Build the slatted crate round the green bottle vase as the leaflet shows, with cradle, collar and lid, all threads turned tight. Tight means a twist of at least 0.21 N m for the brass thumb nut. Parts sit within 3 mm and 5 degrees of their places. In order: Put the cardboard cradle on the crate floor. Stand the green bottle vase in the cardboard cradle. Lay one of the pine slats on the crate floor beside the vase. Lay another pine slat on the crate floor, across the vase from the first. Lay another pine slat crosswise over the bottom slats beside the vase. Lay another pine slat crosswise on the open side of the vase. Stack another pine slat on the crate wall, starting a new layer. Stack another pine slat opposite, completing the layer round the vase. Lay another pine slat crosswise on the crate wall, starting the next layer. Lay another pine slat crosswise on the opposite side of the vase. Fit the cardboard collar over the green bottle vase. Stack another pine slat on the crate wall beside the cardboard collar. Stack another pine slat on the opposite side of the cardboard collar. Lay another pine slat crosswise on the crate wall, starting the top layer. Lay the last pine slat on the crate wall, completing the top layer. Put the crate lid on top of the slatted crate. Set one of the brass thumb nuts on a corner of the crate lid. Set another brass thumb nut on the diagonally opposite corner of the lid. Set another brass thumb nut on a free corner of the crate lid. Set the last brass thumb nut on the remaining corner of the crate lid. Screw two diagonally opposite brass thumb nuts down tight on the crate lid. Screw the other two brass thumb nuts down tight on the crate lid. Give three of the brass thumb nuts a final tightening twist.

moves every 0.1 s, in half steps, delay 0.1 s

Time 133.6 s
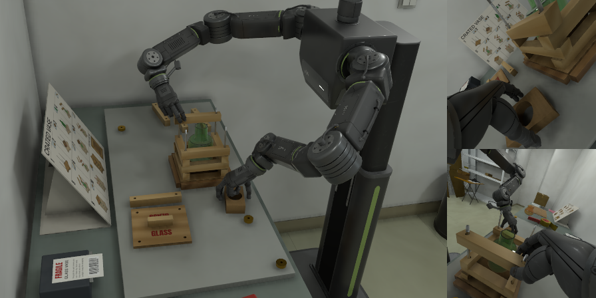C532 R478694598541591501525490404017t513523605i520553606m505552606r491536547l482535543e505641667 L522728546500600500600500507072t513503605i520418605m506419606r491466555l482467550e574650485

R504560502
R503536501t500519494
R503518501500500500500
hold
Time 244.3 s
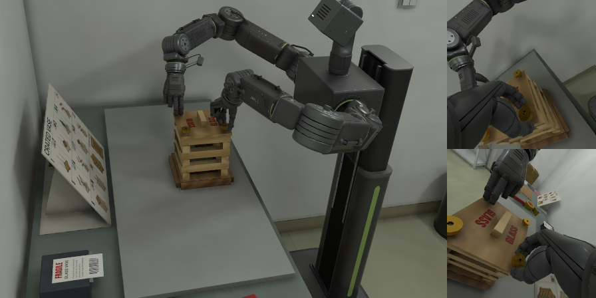C532 R476684598500600502483502401021t512523604i520556605m505557605r491534554l482533548e516636684 L514683576501600498563498422032t513483604i520438606m505438605r491466555l482467550e566632495

R503498501496648501500m500494498l501501498e566368462 L503496501502362503500
R504498502497650502500r500500498e548396443 L502496499502360503500
R503498501499650503500t502511497r500500498l500500498e518440434 L499498498501358504500
R501498502501654504500r500500498l500500498e491474424 L500498500498356504500e483410638
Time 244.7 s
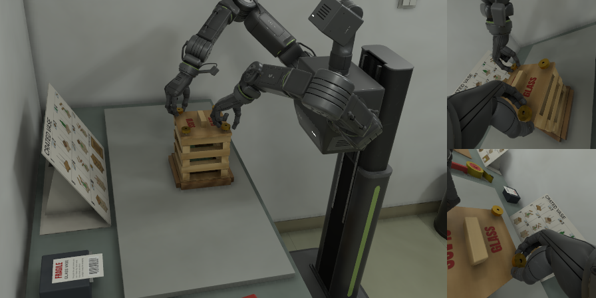C532 R476684598502600501418502443020t512524604i521555605m506557605r492534552l482534546e524619678 L514683576503600501599498485032t513483604i520438606m505438605r491466555l482467550e568616507

R501496502501656504500 L500500500498358504500
R501498502502656506500i498493498m499493498r500500498l500500498e496468370 L501502502496392505500e481446617
R502498499503652505500e514456347 L503506501
R502498499503614505500e519462373 L502504499497472502500
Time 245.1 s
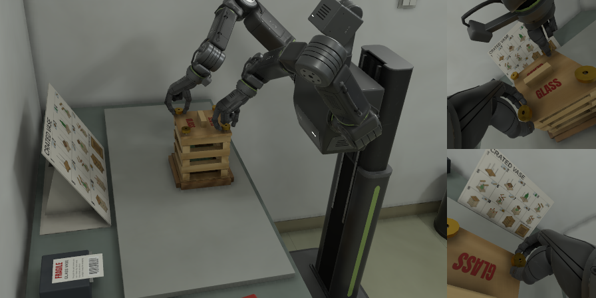C532 R476684598502600499402502522020t514523604i520555605m505556604r492534549l482534544e523614661 L514683576501600501589499546032t513483604i520438606m505438605r491466555l482467550e565606525

R503496498502570503500m500496499r500501498l500501499
hold
Rt501509498i499494499
Rt501507499i499495499m500496499r500501499
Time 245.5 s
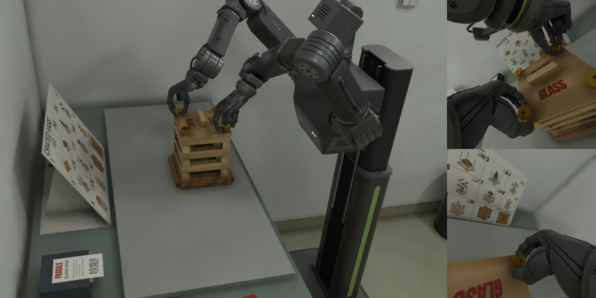C532 R476684597500600500414500550021t513523604i520555605m505556605r492535548l482535543e525612651 L513684576500600500587500549032t513483604i520438606m505438605r491466555l482467550e565606526

hold
Rt500508498m500497499r500501499
hold
L504498502
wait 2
R502498503500496500500t500504499i500497499m500498499 Lt500495500i500506500m500505500
R502498503500492500500t500501500i500499500m500499500 L504498502
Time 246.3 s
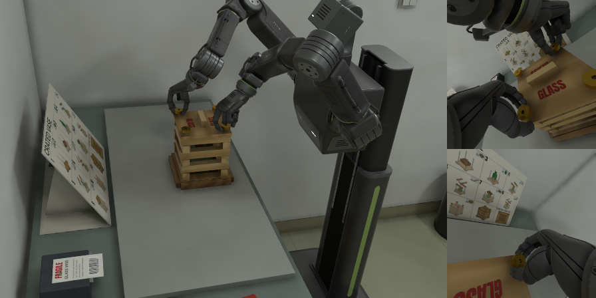C532 R476684597500600500413500550021t513522604i520555606m505556605r492536547l482535543e525611651 L514684576500600500587500549030t513483604i520440606m505439605r491466555l482467550e565606527

R502494503500484500500t500499500i500501500m500501500 L504498502501502502500t500495500i500506500m500505500
R503492501500470500500t500499500i500502500m500502500 L504498502501506502500t500496500i500506500m500505500
R503490501498434501500t500498500i500502500m500503500 L503498501500514500500t500496500i500502500m501500500
R503492501498396501500t500498500i500503500m500503500e486530607 L503500501500528500500t500497499i500504499m500502499
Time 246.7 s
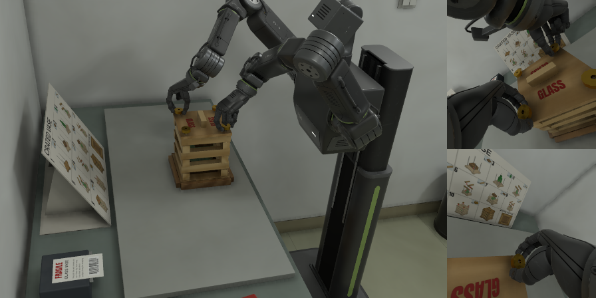C532 R476683597500600500407500537025t513520605i520557606m505558605r492536547l482535543e525612655 L514683576500600501588500547022t513478605i520444606m505443606r491466555l482467550e565606526

R502494503498366501500t500497500i500504500m500503500e481552635 L501500502500562500500t500493498i499506498m500504498r500500498l501500499
R502496503498352501500i500504500r500499501l500500501 L502500503500598500500t500488496i499509497m500507497l501500498
R501496502498346501500r500498503l501498502 L503500501500626500500r500500497e522562380
R503498501498346501500m500501500r500499505l500499504 L504498499501638502500t501489497i499507498l501500498
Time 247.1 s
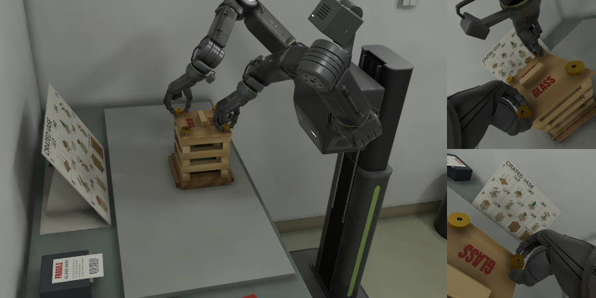C532 R476683598502600501407502464031t513517605i520562606m505561605r492535548l482534544e522620675 L514684576501600500600499507020t512477604i520446605m505443605r491466553l482467548e567611514

R501496502497346502500t499500500r500499503l500499503 L504498499501642502500r500500498l501500498
R499496503495346503500r500500502 L503498501501644502500t502489497r500500498
R498496504494346502500i500499500r500500502l500500501 L502498499502644503500r500500498l500500498
R498498504494344499500l500500501e448596477 L500498500504644502500
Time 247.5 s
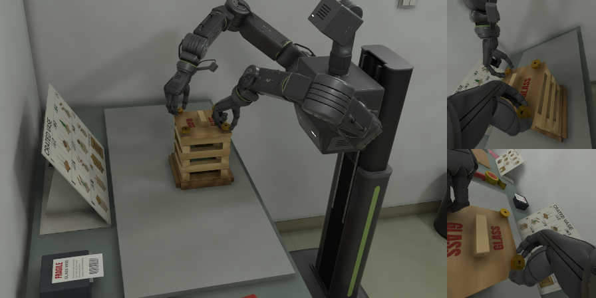C532 R476683598500600503462503407032t512517605i520562606m505562605r492534552l482533547e517636685 L514684576502600499577498436019t512477604i520446605m505444605r492466551l483467546e568626498

R499500503494342499500r500500502l501500501e446574442 L500498500504644502500r500500498l500500498
R502502499493350497500r500500502l501500501 L500498500504644502500
R503504498493388497500l500500501 L501498502503646501500e423582526
R503506498495434496500r500500502l500500501 L501498502504640499500i499505499r500499498l500499499
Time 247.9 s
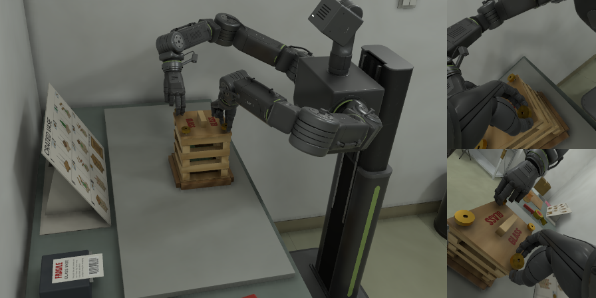C532 R476683598499600501538501408032t512517605i520561606m505562605r492534554l482533548e509646677 L514684576500600498511498401020t515478604i520446605m506445604r492467549l482467544e559642495

R504506499l500500502 L502498503504604499500
L502498503504562499500
Lt497488497i499506498m499504499r500499499l500499499
hold
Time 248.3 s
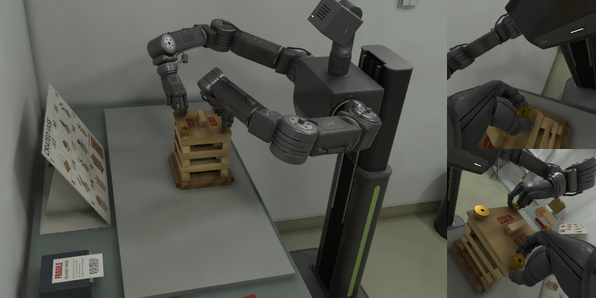C532 R476684597500600500550500413032t512517605i520561606m505562605r492534556l482533550e508648674 L514684576500600501467501406020t515478604i520446606m505445605r492466548l482466543e552648499

hold
hold
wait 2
R501498504
hold
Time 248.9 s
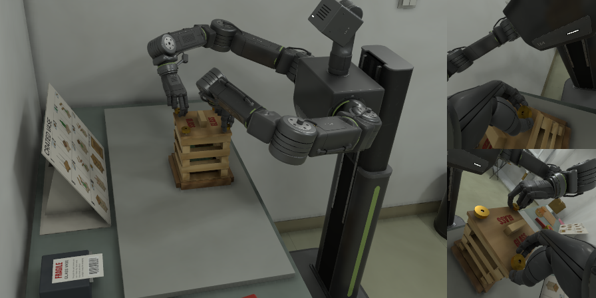C532 R476684597500600500549500413032t512517605i520561606m505562605r492534556l482533550e508648674 L514684576500600501466501406020t514478604i520446605m505445605r492465547l482465543e552648500

hold
Lt497488497i499505499m501504499r500499499l500499500
hold
hold
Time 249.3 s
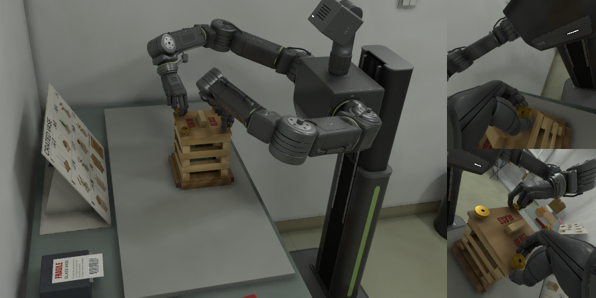C532 R476684598500600500549500413032t512517605i520561606m505562605r492534556l482533550e508648674 L514684576500600501466501406020t514478604i520446605m505445605r492464547l482465543e552648500

L501500502500500500500
hold
R501500502
hold
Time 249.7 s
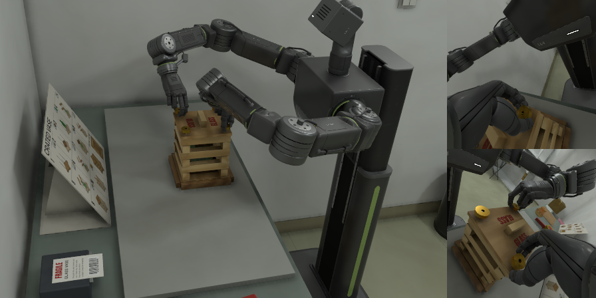C532 R476684598500600500549500413032t512517605i520561606m505562605r492534556l482533550e508648674 L514684576500600502466502406020t514478604i520446606m506445605r492464547l481465543e552648499

Rt500505500i500494500m500496500 Lt498492498i500503499m500502499
Rm500495500 L502498503496496501500t500499500i500501500m500501500
R502500503498502501500t500505500i500493500m500495500 L502498503496490501500t500501500i500499500m500499500
R502498503498504501500t500505500i500498500m500495500 L502494503496482501500t500502500i500498500m500499500
R504498502499508503500t500499500m500495500 L501492502496462501500t500502500i500498500m500498500
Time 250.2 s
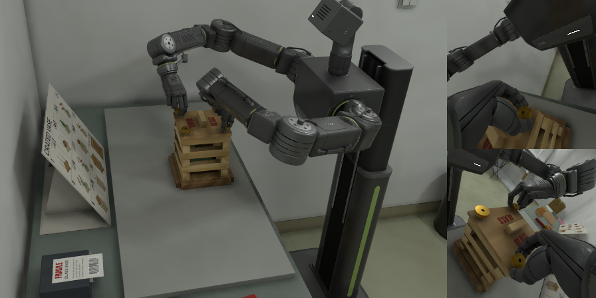C532 R476684598500600500549500413023t512521605i521557606m505557605r492534556l482533550e508648674 L514684576500600501468501405023t514480604i520445606m506444605r492464547l481465543e552648499

R503498501501516502500t501504499i499495498m500498499 L503492501498426501500t500502500i500497500m500497500e543470471
R503500501501538502500t501509498i499492498m500496498r500500498l500500498 L503494501498392501500t499504500i500494500m500495500r500501502l500501502e563448464
R502500503500578500500t502514496i498491497m500495497 L503494501500370500500t499502500r500501503
R502498503500616500500r500500497l501500498e540458565 L504494502501362502500r500502506l501502504
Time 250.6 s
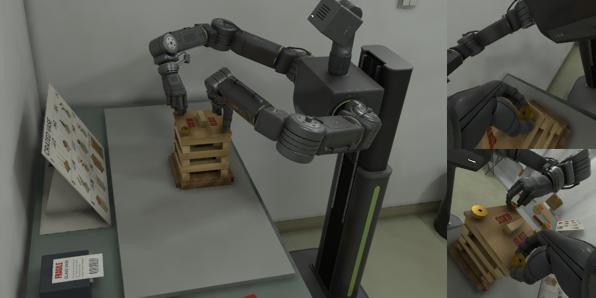C532 R476684598500600501538501408021t512522605i521556606m505556605r492534555l482533549e510646678 L514683576500600499508499400030t513483604i520440606m506440605r492465548l481465544e560641495

R502498503500640500500m500495498l501501498 L504496502504358502500r500500504l500501502e568390514
R501498502498650501500t502512497i499491498r500500498 L505496504502358503500r500500502l501502503
R503498501496652501500t502511497r500500498l500500498 L504496502502358503500r500500502l501501502
R504498502497652502500 L501496502502356503500l501501502
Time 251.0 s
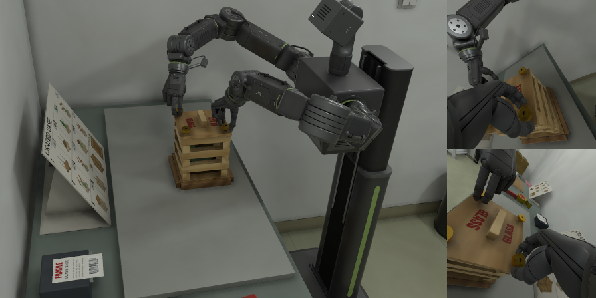C532 R476684598500600503467503405020t512523604i521556606m506556605r492534552l483534547e517635685 L514683576501600499574498433032t513483604i520438606m506438605r492466552l482467547e569624499

R503498501497654502500r500500498l500500498e530408445 L500498500501356504500e502396613
R501498502498656504500 L499498498501354504500r500500502l500500501
R501498502499656506500r500500498l500500498 L499500498498354504500e480420644
R501498502501656504500e512430366 L500500500498370504500l500500501
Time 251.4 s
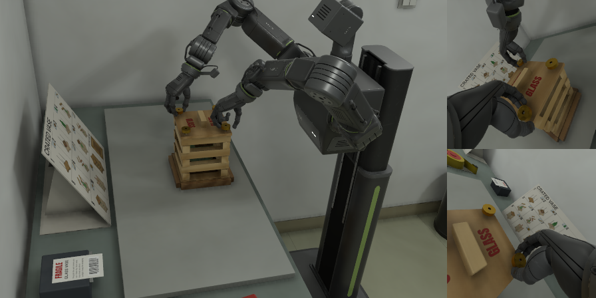C532 R476684598502600501409503459020t512523604i521556606m506556605r492534550l482534545e521621675 L514683576502600501600498503032t513483604i520438606m506438605r492466554l482468549e569609516

R500500500503656505500e521432343 L500504500496410505500
R500498500503640505500t503512497r499501499l500501499e532440342
R502498499503598505500 L502504499497480502500l500499501
L502502499
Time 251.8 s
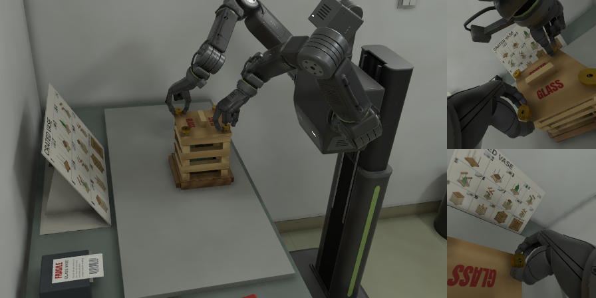C532 R476684598502600500407502537020t512522604i521555606m505555604r492534548l482534543e525612653 L514683576500600501588500548032t513483604i520438606m506438605r492466555l482468550e567604528

R501498502
Rr500501499
hold
hold
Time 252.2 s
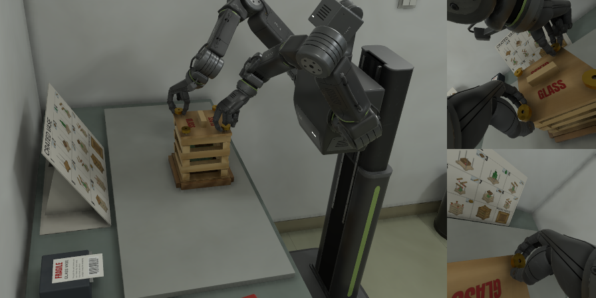C532 R476684598500600500414500550020t512522604i521555606m505555604r491535548l482535543e526611650 L514684576500600500587500550032t513483604i520438606m506438605r492466555l482467550e567604528

R501498502500496500500t501508498i499496499m500498499 L502498499500502500500t500495500i499506500m500505500
R501498502500492500500t500501500i500499500m500499500
R501496502500484500500t500499500i500501500m500501500e504496509 L500498500500504500500t500495500i500507500m500505500
R503494501500470500500t500499500i500502500m500502500 L500500500500506500500t500496500i500502500m500506500
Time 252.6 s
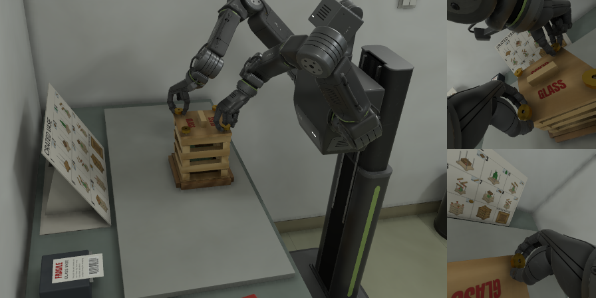C532 R476684598500600500412500548022t512520605i521555606m505555605r491535547l482535543e526611651 L514684576500600500587500549024t513479604i520443606m506442606r492466555l482467550e567604528

R503492501500434500500t500499500i500502500m500503500 L503500501500514500500t499500500i500503499m500501500
R504492499500396500500t500498500i500503500m500503500e479536614 L503500501500528500500t500495499i499504499m499502499l500500499
R503492501500366500500t500496500i500506500m500504500r500499502l500500501e464570649 L503500501500562500500t500490498i499506499m499503498r500500498l500500498
R501494502498352501500t500498500i499504500r500499503l500499503e463590654 L503500501500598500500t500488497i499507498m500505498
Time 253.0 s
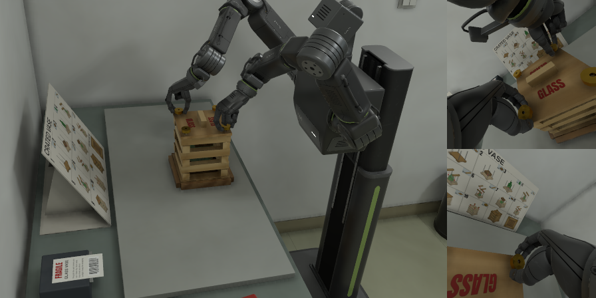C532 R476683598501600501401501514027t512518605i521558606m505558605r491535547l482535543e524614664 L514684576500600500591500541022t513479605i520444606m505444605r492466555l482467550e567606524

R501496502497346502500m500502501l501498504 L503500501500626500500t500488497i499508498m500506498r500500497l501500498
R501496502497346502500m500502501r500499505l501499504 L503498498500638500500t501487497i499508498m500507498l501500498
R501496502497346502500l500500503 L503498498501642502500r500500498
R499496503496346501500r500500504l500500502 L502498499501644502500r500500498l500500498
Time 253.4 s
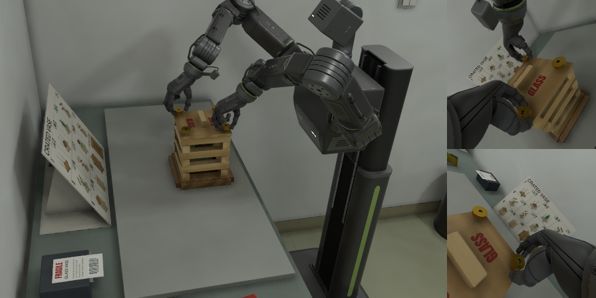C532 R477683598501600502422502437032t512517605i520562606m505561605r492534552l482533547e519629683 L514684576501600499598499478020t513477604i520445606m505444605r492466552l483467547e570616505

R498496504496344501500r500500502e457600512 L502500499501644502500r500500498l500500498
R498498501494344499500l500500501 L502500499503644501500
R500500500494344499500l500500501e449570443 L502500499503644501500r499500498l500500498e445616470
R502502499493350497500 L502498499504644499500
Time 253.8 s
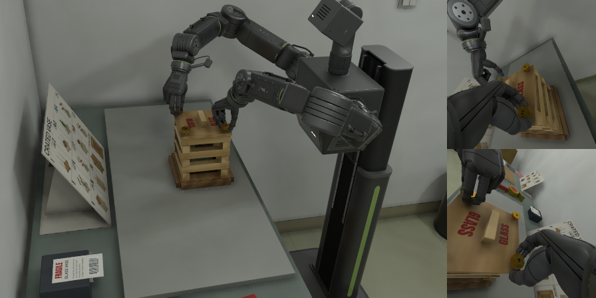C532 R476683598499600503492503400032t512517605i520562606m505562605r492534555l482533549e513643683 L514684576501600498555498417020t513477605i520445606m505445605r492466550l482467545e565634494

R503504498493388497500 L502498499504646499500e423588522
R505504497 L503498501506640498500t499487496m500506498r500499499l500499499
R504504499496470498500 L504498502506604498500
R504502499 L504498502503562498500
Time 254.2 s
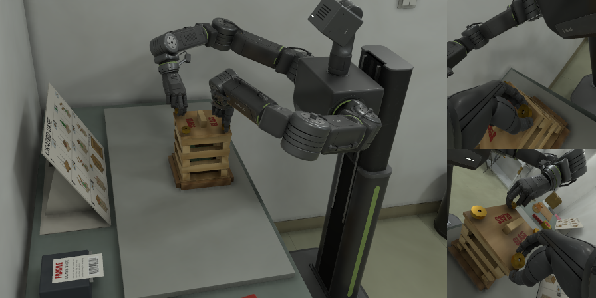C532 R476684598499600500548500412032t512517605i520562606m505562605r492534555l482533550e508648675 L514684575499600499483499401020t514477605i520445606m505444605r492466548l482466544e554646498

hold
Lt498488497r500499499l500499499
hold
hold
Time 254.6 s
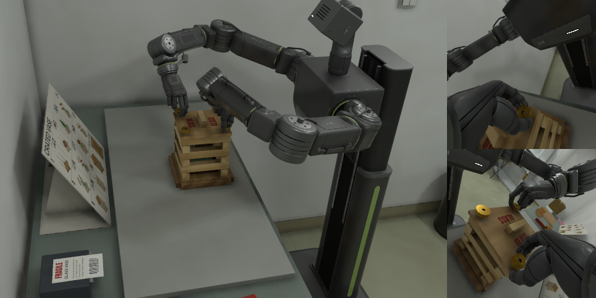C532 R476684598500600499550500413032t512517605i520562606m505562605r492534555l482533550e508648674 L514684576500600500466500406020t513478605i520445606m505445605r492465548l482465543e552647500

hold
hold
R503498501502502499500t501506500i500493500m500494500 L503500501500498500500t500493498i500504499m500503499
R503498501502504499500 L503498501500494500500t500499500i500500501m500501500
Ri500493500m500494500 L503496501500484500500t500501500i500499500m500499500e510490493
